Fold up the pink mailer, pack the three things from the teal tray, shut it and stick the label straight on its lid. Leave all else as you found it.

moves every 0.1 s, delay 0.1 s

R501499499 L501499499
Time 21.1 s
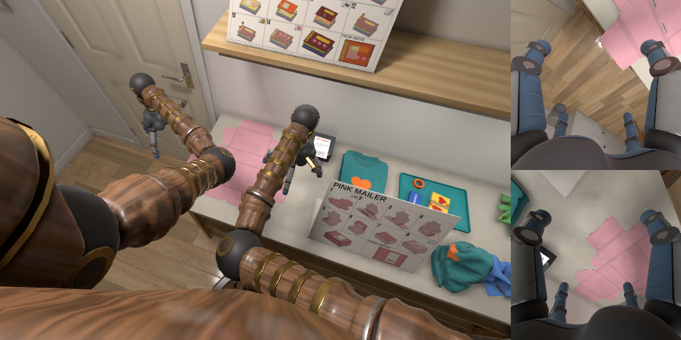C561 R536700366500600500405500530196t500390679i609500679m500609679r391500679e492638272 L403710412500600500595500470195t500610679i610500679m500390679r390500679e472644334 E517560

B498502500
B493507500
B486515500
L498498497 B478522500
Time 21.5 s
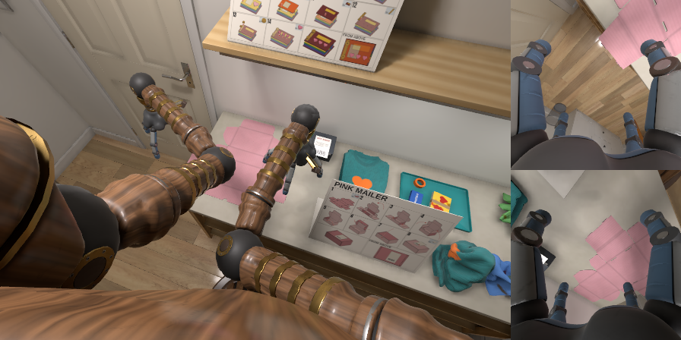C561 R535701366500600500405500530196t500390679i609500679m500609679r391500679e491637271 L402710412500600500595500470195t500610679i610500679m500390679r390500679e471644333 E517560

B472528500
R497498497 B466534500
B462539499
R501500499 B458543499
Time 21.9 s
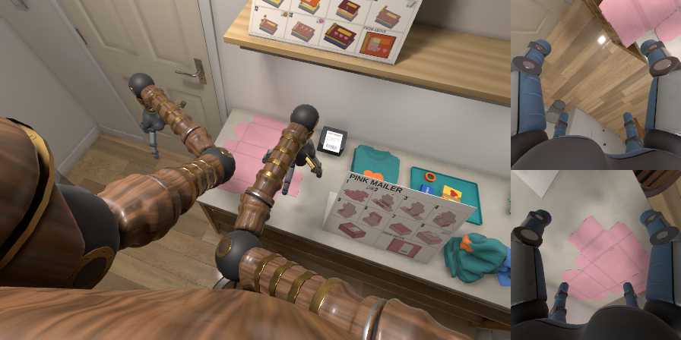C561 R535700366500600500404500530196t500390679i609500679m500609679r391500679e493637272 L402710412500600500595500470195t500610679i610500679m500390679r390500679e474644335 E517560

B455545500
B454547500
B454548500
B454547500
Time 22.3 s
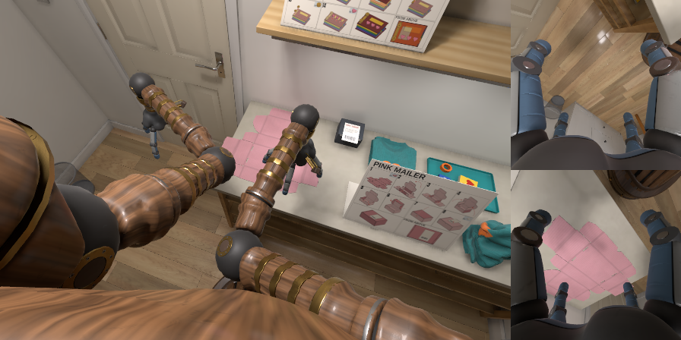C561 R536700366500600500405500530196t500390679i609500679m500609679r391500679e495638273 L403710412500600500595500470195t500610679i610500679m500390679r390500679e475644336 E517560

B455545500
B458543499
B462539499
B466534500
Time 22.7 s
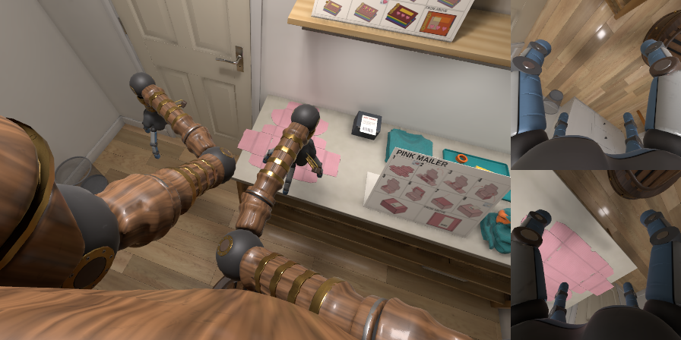C561 R537700367500600500405500530196t500390679i609500679m500609679r391500679e495638274 L404710413500600500595500470195t500610679i610500679m500390679r390500679e476644336 E517560

L502499499 B472528500
B479522500
B485515500
B492508500
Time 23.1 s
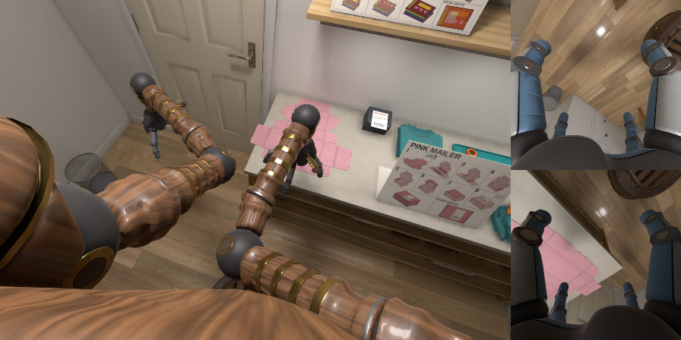C561 R537700367500600500405500530196t500390679i609500679m500609679r391500679e494638273 L404710413500600500595500470195t500610679i610500679m500390679r390500679e475644335 E517560

hold
hold
hold
hold
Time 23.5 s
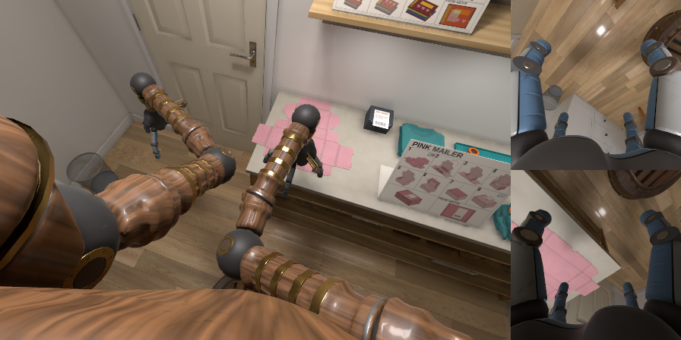C561 R536701366500600500405500530196t500390679i609500679m500609679r391500679e492638272 L403710412500600500595500470195t500610679i610500679m500390679r390500679e472644334 E517560

hold
Rt500503500i498500500m500498500r502500500 L499498498
R501499498t500505500i495500500m500495500r505500500
L502499499
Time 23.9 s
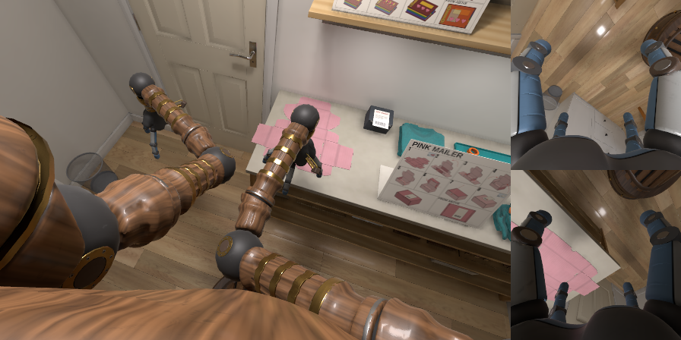C561 R536700366500600500405500530196t500392679i608500679m500608679r392500679e492638272 L403710412500600500595500470195t500610679i610500679m500390679r390500679e473644334 E517560

Rt500504500i496500500m500496500r504500500
Ri496500500m500496500r504500500
Rt500503500i496500500m500496500r504500500
Rt500502500i496500500m500496500r504500500
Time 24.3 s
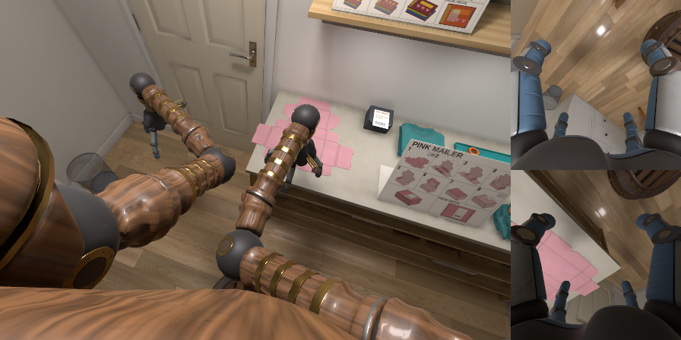C561 R536700366500600500405500530184t500398679i601500679m500601679r399500679e491638272 L403710412500600500595500470195t500610679i610500679m500390679r390500679e472644334 E517560

Rt500503500i496500500m500496500r504500500
Rt500503500i496500500m500496500r504500500
Rt500503500i496500500m500496500r504500500
Rt500503500i497500500m500497500r503500500
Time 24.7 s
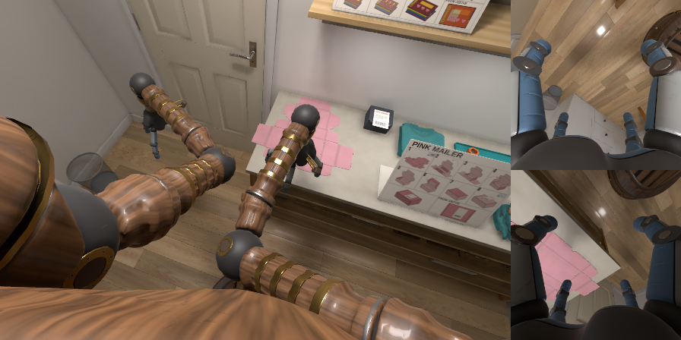C561 R536700366500600500405500530175t500402679i596500679m500596679r404500679e492638272 L403710412500600500595500470195t500610679i610500679m500390679r390500679e472644334 E517560

Rt500503500i496500500m500496500r504500500
Rt500503500
Rt500503500i496500500m500496500r504500500
Rt500503500i496500500m500496500r504500500
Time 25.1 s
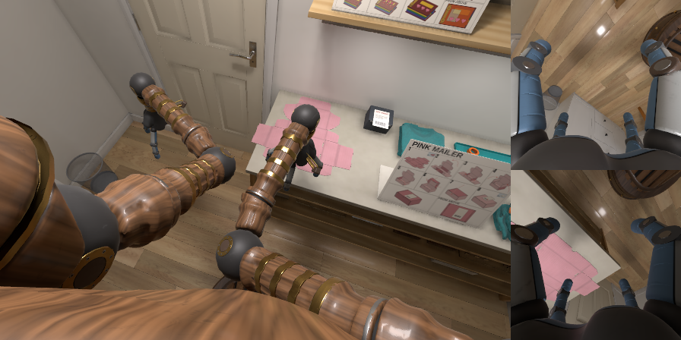C561 R536700366500600500405500530167t500406679i592500679m500592679r408500679e492638272 L403710412500600500595500470195t500610679i610500679m500390679r390500679e472644334 E517560

Rt500503500i496500500m500496500r504500500
Rt500503500i496500500m500496500r504500500
Rt500504500i496500500m500496500r504500500
Rt500504500i496500500m500496500r504500500
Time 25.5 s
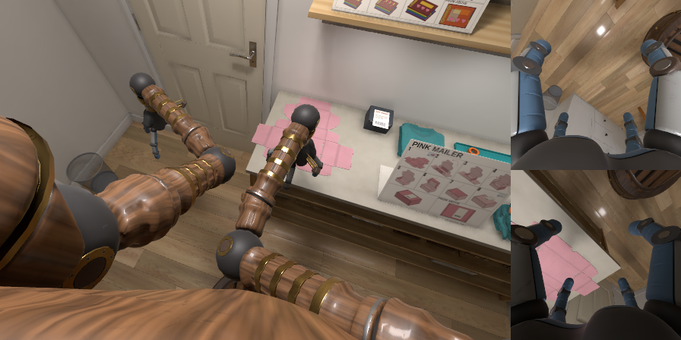C561 R536700366500600500405500530158t500410679i587500679m500587679r413500679e492638272 L403710412500600500595500470195t500610679i610500679m500390679r390500679e472644334 E517560

Rt500504500i496500500m500496500r504500500
Rt500503500i496500500m500496500r504500500
Rt500503500i496500500m500496500r504500500
Rt500504500i496500500m500496500r504500500
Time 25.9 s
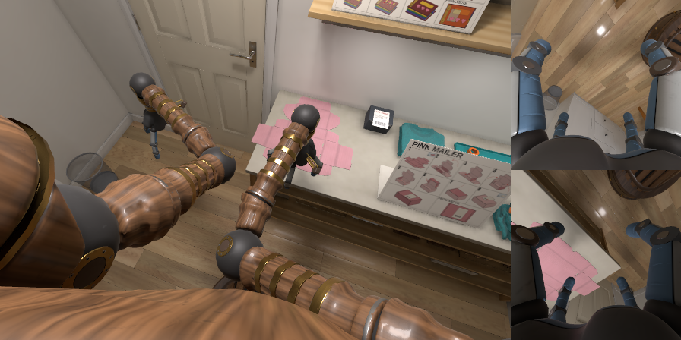C561 R536700366500600500405500530149t500415679i583500679m500583679r417500679e492638272 L403710412500600500595500470195t500610679i610500679m500390679r390500679e472644334 E517560

Rt500504500i496500500m500496500r504500500
Rt500504500i496500500m500496500r504500500
Rt500504500i496500500m500496500r504500500
Ri495500500m500495500r505500500
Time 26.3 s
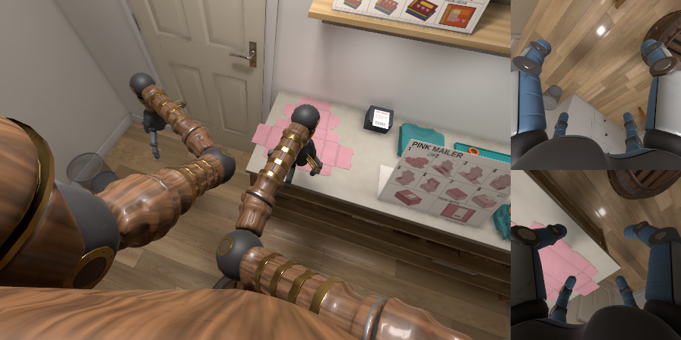C561 R536700366500600500405500530139t500420679i578500679m500578679r422500679e492638272 L403710412500600500595500470195t500610679i610500679m500390679r390500679e472644334 E517560

Rt500503500i495500500m500495500r505500500
Rt500503500i495500500m500495500r505500500
Rt500504500i495500500m500495500r505500500
Rt500504500i495500500m500495500r505500500
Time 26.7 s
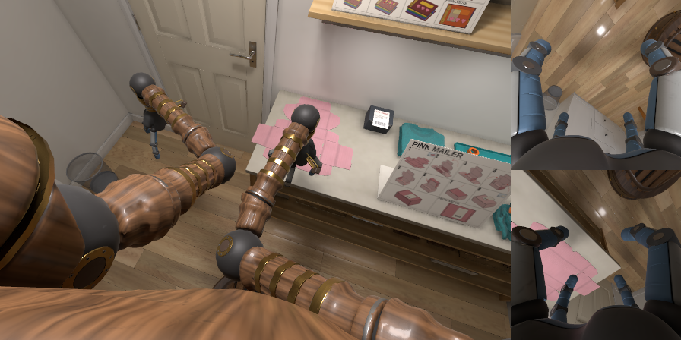C561 R536700366500600500405500530129t500424679i572500679m500572679r428500679e492638272 L403710412500600500595500470195t500610679i610500679m500390679r390500679e472644334 E517560

Rt500505500i495500500m500495500r505500500
Rt500504500i495500500m500495500r505500500
Rt500505500i495500500m500495500r505500500
Rt500505500i495500500m500495500r505500500
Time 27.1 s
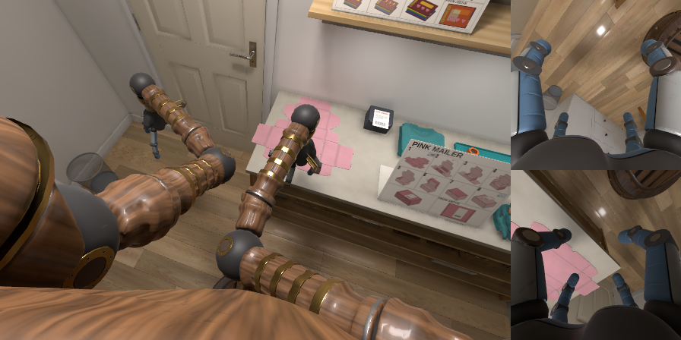C561 R536700366500600500405500530118t500429679i566500679m500566679r434500679e492638272 L403710412500600500595500470195t500610679i610500679m500390679r390500679e472644334 E517560

Rt500505500i495500500m500495500r505500500
Rt500505500i495500500m500495500r505500500
Rt500505500i495500500m500495500r505500500
Rt500505500i495500500m500495500r505500500
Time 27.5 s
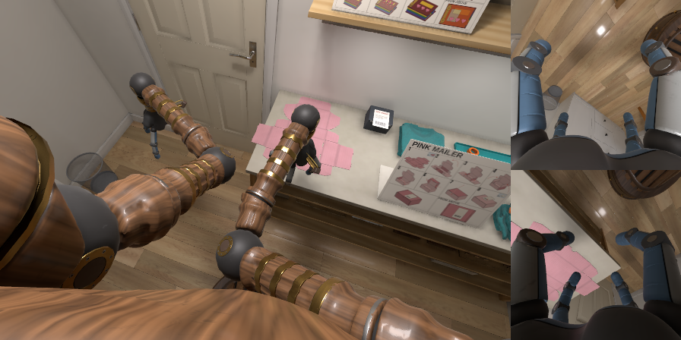C561 R536700366500600500405500530106t500436679i561500679m500561679r439500679e492638272 L403710412500600500595500470195t500610679i610500679m500390679r390500679e472644334 E517560

Rt500505500i494500500m500494500r506500500
Rt500506500i494500500m500494500r506500500
Rt500506500i494500500m500494500r506500500
Rt500506500i494500500m500494500r506500500
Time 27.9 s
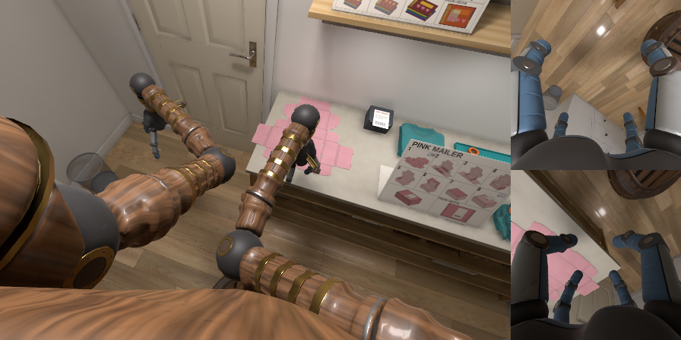C561 R536700366500600500405500530092t500443679i554500679m500554679r446500679e492638272 L403710412500600500595500470195t500610679i610500679m500390679r390500679e472644334 E517560

Rt500506500i494500500m500494500r506500500
Rt500506500i494500500m500494500r506500500
Rt500506500i494500500m500494500r506500500
Rt500506500i494500500m500494500r506500500
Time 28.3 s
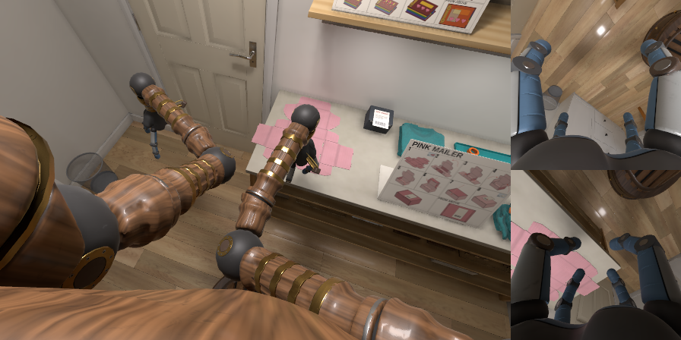C561 R536700366500600500405500530077t500451679i547500679m500547679r453500679e492638272 L403710412500600500595500470195t500610679i610500679m500390679r390500679e472644334 E517560

Rt500506500i494500500m500494500r506500500
Rt500506500i494500500m500494500r506500500
Rt500506500i494500500m500494500r506500500
Rt500506500i494500500m500494500r506500500
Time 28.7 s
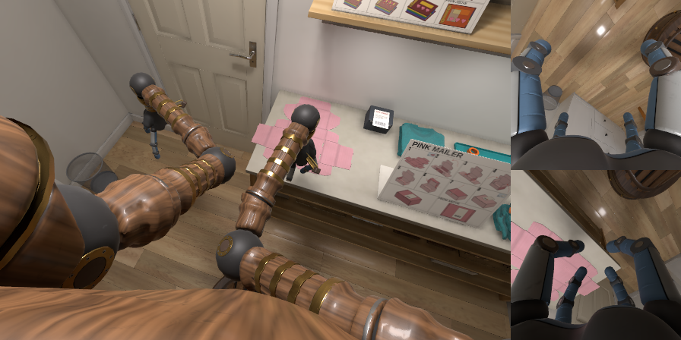C561 R536700366500600500405500530062t500458679i539500679m500539679r461500679e492638272 L403710412500600500595500470195t500610679i610500679m500390679r390500679e472644334 E517560

Rt500506500i494500500m500494500r506500500
Rt500506500i494500500m500494500r506500500
Rt500506500i494500500m500494500r506500500
Rt500506500i494500500m500494500r506500500
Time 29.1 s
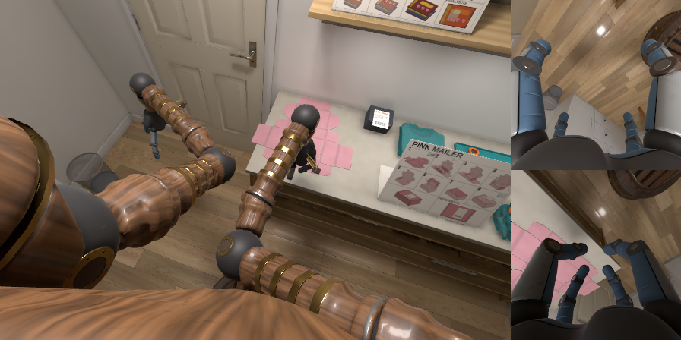C561 R536700366500600500405500530047t500466679i532500679m500532679r468500679e492638272 L403710412500600500595500470195t500610679i610500679m500390679r390500679e472644334 E517560

Rt500506499i494500499m500494499r506500499
Rt500506499i494500499m500494499r506500499
Rt500505500i494500500m500494500r506500500 L501498498
R502499498t500504500i495500500m500495500r505500500 L502497498
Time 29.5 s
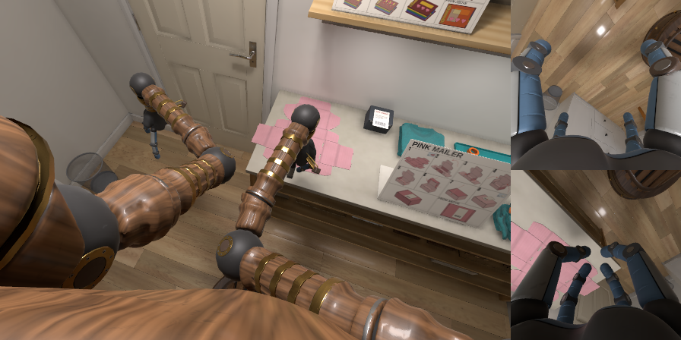C561 R536700366500600500405500530032t500474678i525500679m500525679r475500679e492638272 L403710412500600500595500470195t500610679i610500679m500390679r390500679e472644334 E517560

Rt500504500i495500500m500495500r505500500
Rt500505500i494500500m500494500r506500500
Rt500504500i495500500m500495500r505500500
Rt500505501i494500500m500494500r506500500
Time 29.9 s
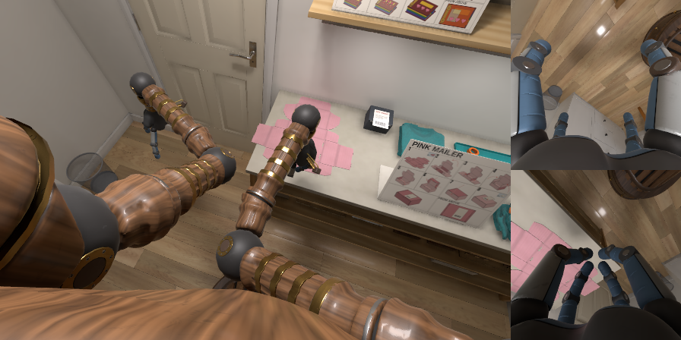C561 R537700366500600500405500530020t500480679i519500679m500519679r481500679e492638272 L404709412500600500595500470195t500610679i610500679m500390679r390500679e473644334 E517560

Rt500505500i494500499m500494499r506500499
Rt500505500i494500500m500494500r506500500
R500499499t500506500i494500500m500494500r506500500
R500499500501500500500t500505500i494500500m500494500r506500500
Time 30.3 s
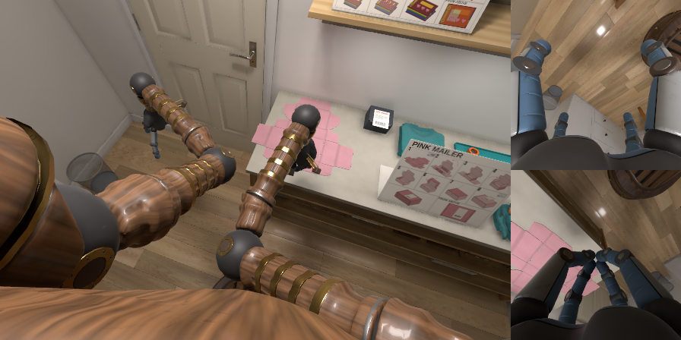C561 R537700366500600500405500530008t500486679i513500680m500513680r487500680e492638272 L404709412500600500595500470195t500610679i610500679m500390679r390500679e473644334 E517560

R500498502t500506500i493500499m500493499r507500499
R500498503502499501500t500504499i496500498m500495498r504500498e505503503
R500498504t500507497i490500495m500490495r510500495e507505502
R500499504502499501500t500507496m500489495e506505502
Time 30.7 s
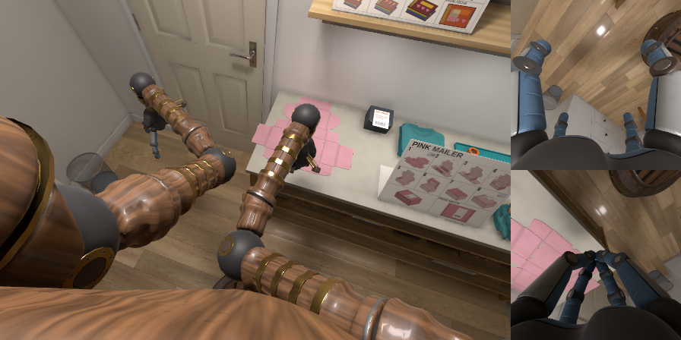C561 R536700368500600502404499529004t500488681i511500681m500511681r489500681e492638272 L404709412500600500595500470195t500610679i610500679m500390679r390500679e473644334 E517560

R499498505503499501500i490500495e506504502
R498497506503499501500m500490495e507504501
R498497506504499501500r510500495e507505501
R498498507504499502500m499491495r509500495e508506501
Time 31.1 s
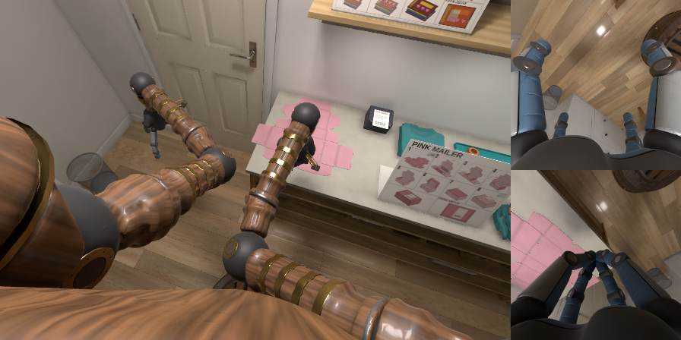C561 R535699371498600505404497527003t500489680i511500681m500511681r489500681e495641271 L404709412500600500595500470195t500610679i610500679m500390679r390500679e473644334 E517560

R497497507504499502500i491500495e509507502
R496497508504498502500i491499495r509499495e510507501
R495498508504497502500t500506497m500491495e511508501
R494498507504497503500e511508501
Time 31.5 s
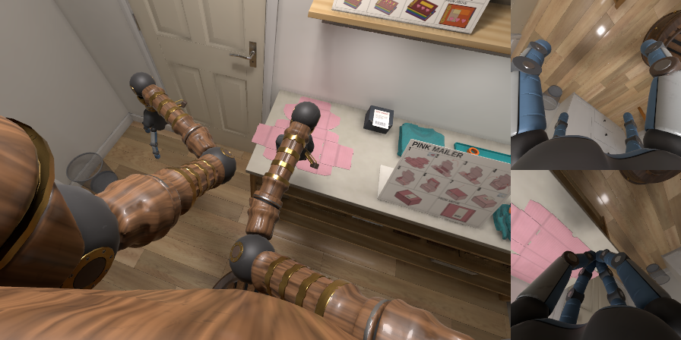C561 R533698375496599511403493525003t500488680i511500681m500511681r489500681e498644271 L404709412500600500595500470195t500610679i610500679m500390679r390500679e473644334 E517560

R493497507504497503500i492500495m500492495r508499495e511509500
R492497507505497503500t500506496e512509499
R490498507505497503500e513509498
R489499506504496503500t500505497i492500496e515509499
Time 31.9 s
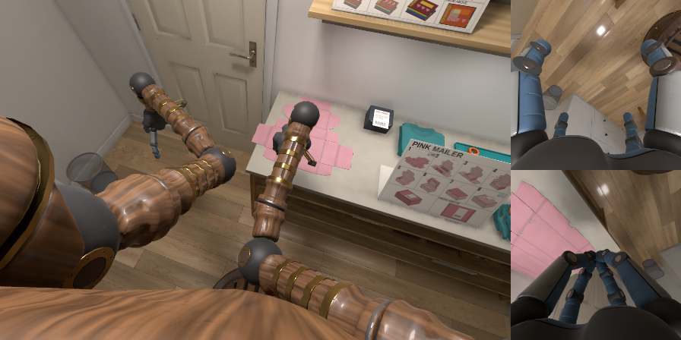C561 R529697379491598517403488520003t500488680i511500680m500511681r489499680e503648270 L403709412500600500595500470195t500610679i610500679m500390679r390500679e473644334 E517560

R488499504504495504500t500505497e515510499
R487499503504495505500e516511498
R486500502504495505500m499493496r508500496e517511497
R485500501504495505500i492499496r507500496e517510497
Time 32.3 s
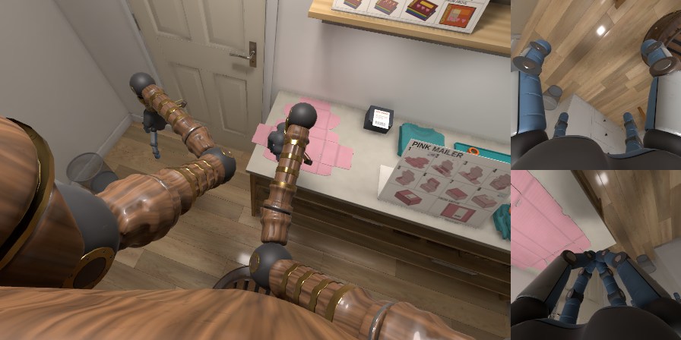C561 R523697382485597521402482512003t500488680i511499680m500511680r489499680e510653268 L403709412500600500595500470195t500610679i610500679m500390679r390500679e473644334 E517560

R483501499503494505500i493499496e518510497
R483501497503494506500t500505497e520511498
R484501496503494507500i493500496m500493496e521511498
R486501496502493507500r507499496e521509499
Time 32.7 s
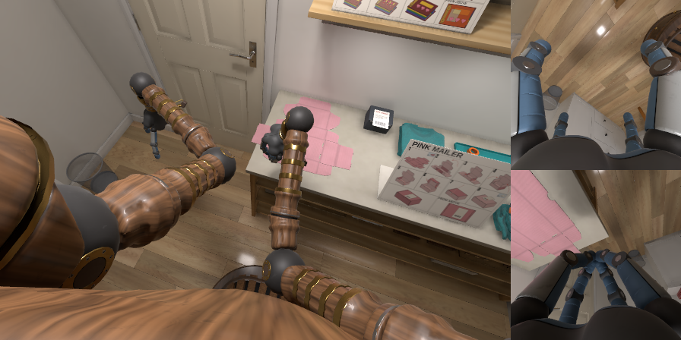C561 R515698382476594523403475502003t500488680i511499680m500511680r489499680e518658265 L403709412500600500595500470195t500610679i610500679m500390679r390500679e472644334 E517560

R488500495502493507500e522508500
R491498495502494507500e522508500
R495496496502495507500e520507501
R498495497502496507500e518505502
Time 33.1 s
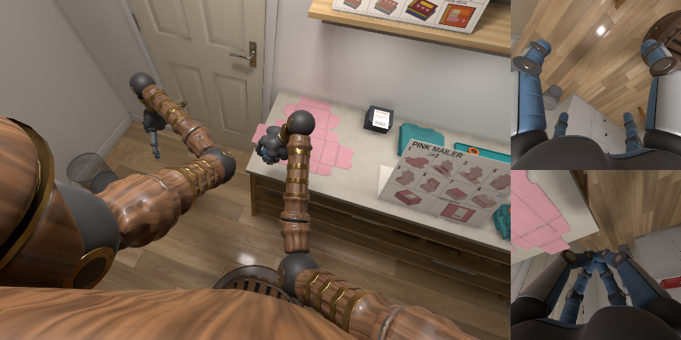C561 R509698380465591523406466492004t500488680i511499680m500511680r489499680e527663264 L403709412500600500595500470195t500610679i610500679m500390679r390500679e472644334 E517560

R500495498502496507500t500504497i494500496m500494496e517503503
R503494499502497506500e516503503
R505493500502497506500i494499496r506500496e515503504
R505493499502497506500e515502504
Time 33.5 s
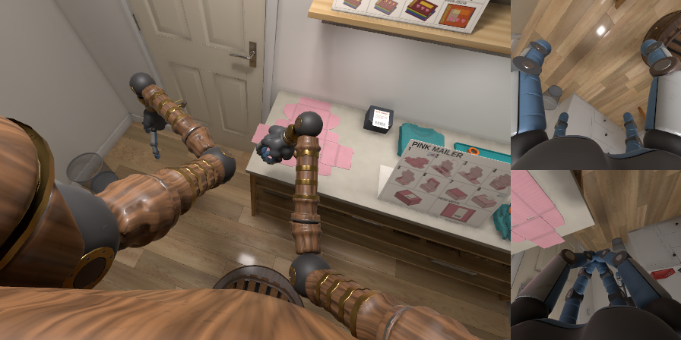C561 R509695380456587523410458487004t500487679i511499680m500511680r489499680e535665264 L403709412500600500595500470195t500610679i610500679m500390679r390500679e472644334 E517560

R505492498502497505500e515502502
R505492497502497505500e514502502
R505493496502498506500t500499500i501500500m500500499r499500500e514502501
R505494495501498506500t500502500i499500500m500499500r501500500e515502500
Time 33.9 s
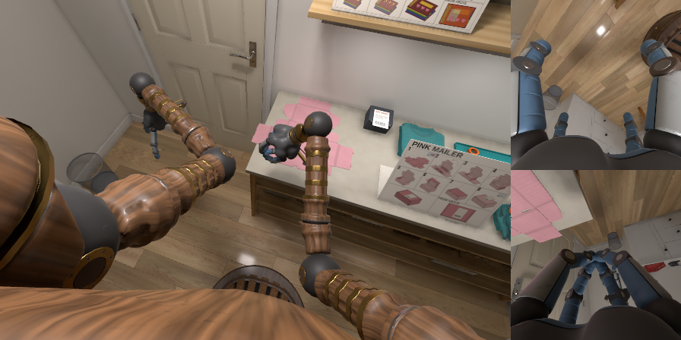C561 R510692380449583523414452482004t500487679i511499679m500511679r489499679e542666264 L403709412500600500595500470195t500610679i610500679m500390679r390500679e472644334 E517560

R504494494501497506500t500502499e514502501
R504494493501497507500t500503499r503499499e514502500
R503494491501497507500t500503499i497499499m499497499e514502498
R503493490501496507500e513502498
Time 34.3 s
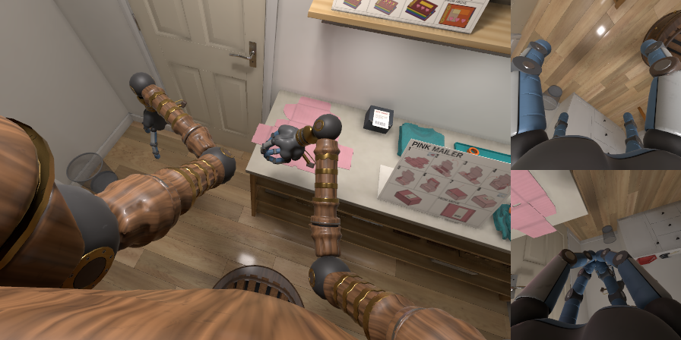C561 R511690377440577522420444478005t500487680i512499680m500512680r488499680e549668262 L403709412500600500595500470195t500610679i610500679m500390679r390500679e472644334 E517560

R502494489501496507500t500504499e513502497
R501494488500497507500t500500498i499499498m499499498r501499498e513502496
R500493488500497507500t500502497i495499496m499495496r505499496e512502496
R500493488500497507500t500503497e511502496
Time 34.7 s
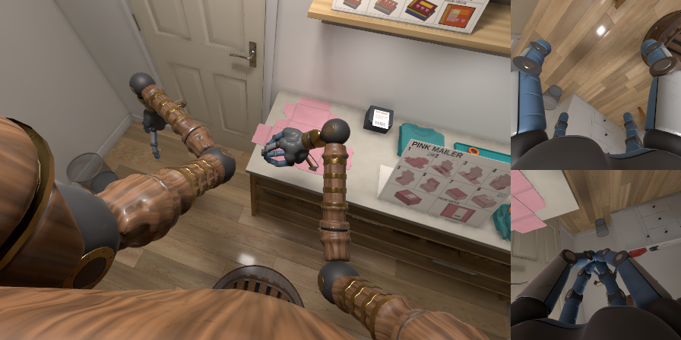C561 R511687373432571520427437473005t500487679i512499680m499512680r488499680e555669260 L403709412500600500595500470195t500610679i610500679m500390679r390500679e472644334 E517560

R500492488500497508500e510502496
R499490489499498508500e509501498
R498488491499499506500e509500500
R498486494498500505500e509499502
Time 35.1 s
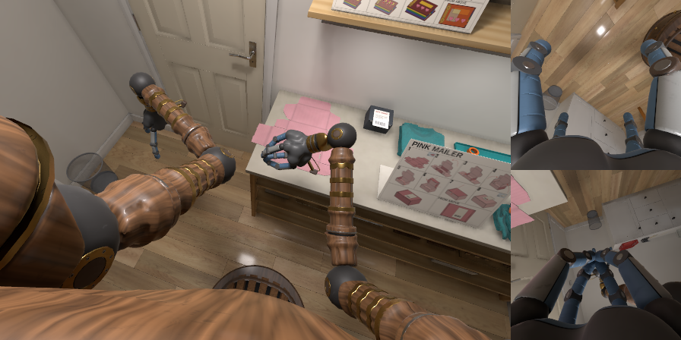C561 R510683368424563517435430472004t500487679i511499679m499511679r488499679e559670257 L403709412500600500595500470195t500610679i610500679m500390679r390500679e472644334 E517560

R498484498498502504500e509499505
R498481502497503503500e509498508
R499479505496505502500e509496512
R501477509496506500500e511495515
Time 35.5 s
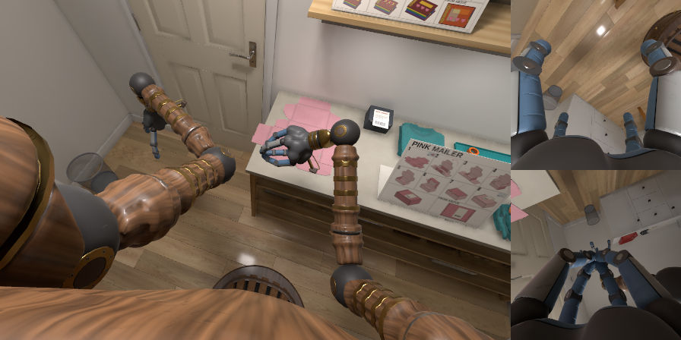C561 R509675369422560518438425477004t500487678i511499679m499511679r488499679e563670258 L403709412500600500595500470195t500610679i610500679m500390679r390500679e472644334 E517560

R503477511496507499500e513494517
R504478511496509498500e514493517
R505478511496510497500e516492517
R507480510495510497500e518492517
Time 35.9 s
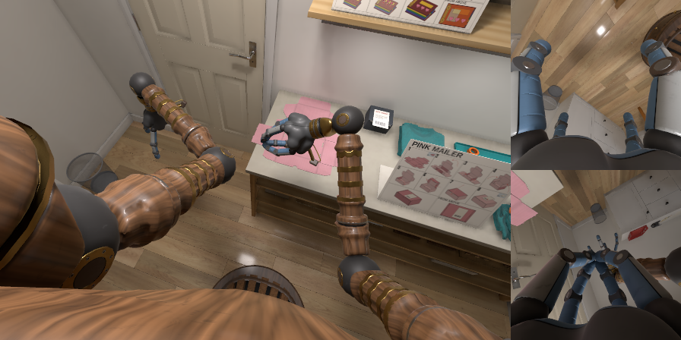C561 R510666374426563523433426490004t500487679i511499679m499511679r488499679e568668263 L403709412500600500595500470195t500610679i610500679m500390679r390500679e472644334 E517560

R508481509495510497500e519491517
R509484508495511496500e521491515
R510487506496511496500e522491512
R512489504496511497500e523492510
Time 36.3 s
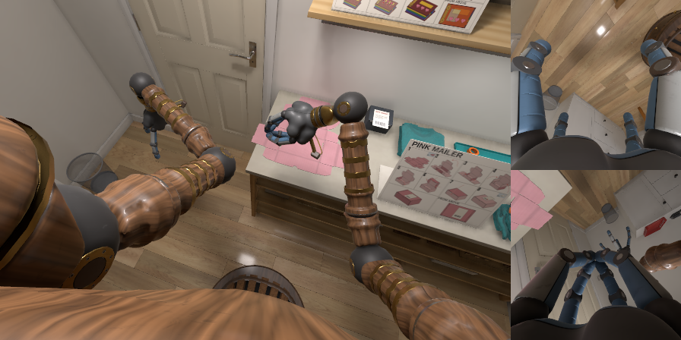C561 R514659379434569530429430507004t500487678i511499679m499511679r488499679e576665270 L403709412500600500595500470195t500610679i610500679m500390679r390500679e472644334 E517560

R513491502496511497500t500503499e524491509
R514494501495511497500e526491507
R515497500495512497500t500502498e526490506
R515500498495512497500e527490504
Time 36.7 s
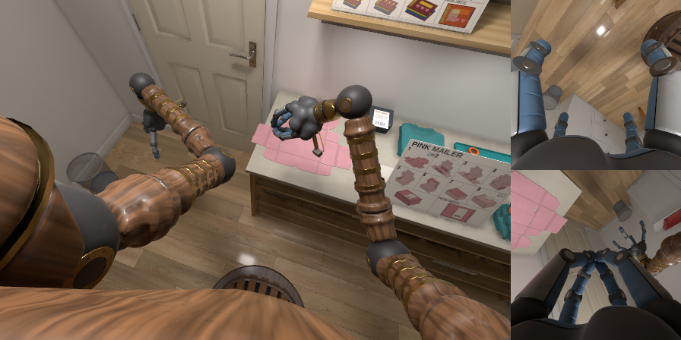C561 R520656381444575535428435525004t500487679i511499679m499511679r488499679e586661273 L403709412500600500595500470195t500610679i610500679m500390679r390500679e472644334 E517560

R516503495495512497500e528490502
R518505494495512497500i496500498e528490500
R519507493496512497500r504500498e528490498
R520509491495512497500e528490496
